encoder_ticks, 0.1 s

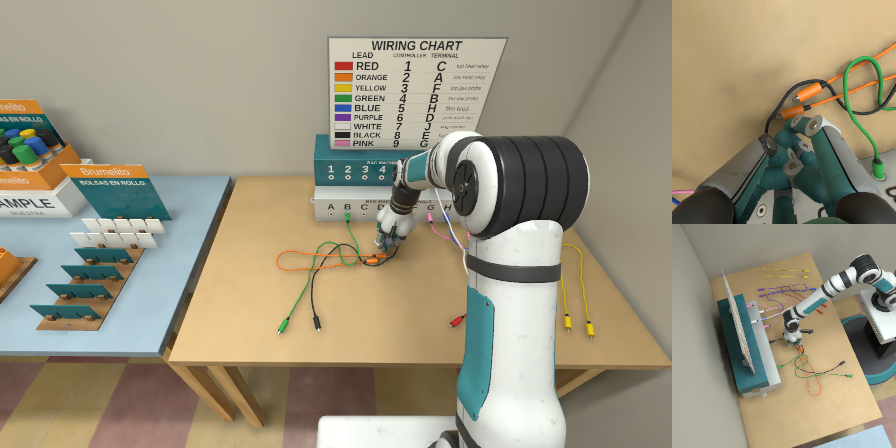R joints -1 31 99 6 50 -18, 612 35 879, 0 8 -100, 96 27 3, 13, tips 0 24 106, 14 -4 146, 1 10 147, 5 -9 127, 23 9 81. Torso joints 608. Base. Head 0 45. Camera 24 187 1557, 71 0 -71, 0 -100 0
2032,2398,3173,2120,2619,1840,13,0,24,106,14,-4,146,1,10,147,5,-9,127,23,9,81,608,0,0,2048,2049,2560

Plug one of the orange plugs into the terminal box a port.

2032,2398,3173,2120,2619,1840,25,0,28,98,18,-6,147,9,13,148,11,-15,116,20,7,92,608,0,0,2048,2048,2560
